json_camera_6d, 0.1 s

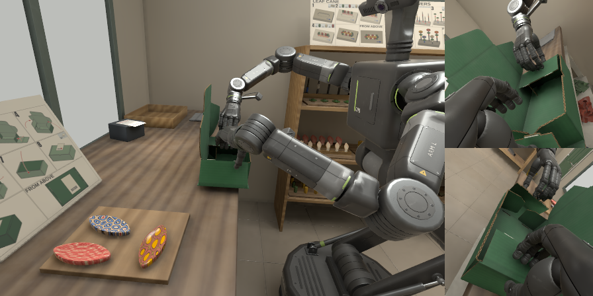R 41 -45 984, -9 98 20, -15 19 -97, 33, tips 15 22 124, 21 71 126, 4 71 125, -12 71 122, -28 73 109. L 33 20 748, -16 67 73, 22 74 -63, 63, tips 15 -6 124, 21 -84 125, 4 -84 125, -12 -85 121, -28 -87 109. Base. Camera 1167, 4 -93 -35
{"right": {"position": [0.041, -0.045, 0.984], "rotation": [0.985, 0.114, -0.127, -0.146, 0.187, -0.971], "gripper": 0.033, "thumb": [0.015, 0.022, 0.124], "index": [0.021, 0.071, 0.126], "middle": [0.004, 0.071, 0.125], "ring": [-0.012, 0.071, 0.122], "little": [-0.028, 0.073, 0.109]}, "left": {"position": [0.033, 0.020, 0.748], "rotation": [0.962, -0.065, 0.266, 0.224, 0.744, -0.629], "gripper": 0.063, "thumb": [0.015, -0.006, 0.124], "index": [0.021, -0.084, 0.125], "middle": [0.004, -0.084, 0.125], "ring": [-0.012, -0.085, 0.121], "little": [-0.028, -0.087, 0.109]}, "base": [0.000, 0.000, 0.000]}

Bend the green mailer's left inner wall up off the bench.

{"right": {"position": [0.045, -0.025, 0.991], "rotation": [0.987, 0.097, -0.126, -0.144, 0.217, -0.966], "gripper": 0.036, "thumb": [0.015, 0.023, 0.124], "index": [0.021, 0.072, 0.126], "middle": [0.004, 0.076, 0.129], "ring": [-0.012, 0.071, 0.122], "little": [-0.028, 0.073, 0.109]}, "left": {"position": [0.026, 0.019, 0.761], "rotation": [0.986, -0.025, 0.162, 0.126, 0.749, -0.651], "gripper": 0.074, "thumb": [0.016, 0.000, 0.123], "index": [0.021, -0.089, 0.125], "middle": [0.004, -0.089, 0.125], "ring": [-0.012, -0.090, 0.122], "little": [-0.028, -0.091, 0.108]}, "base": [0.000, 0.000, 0.000]}
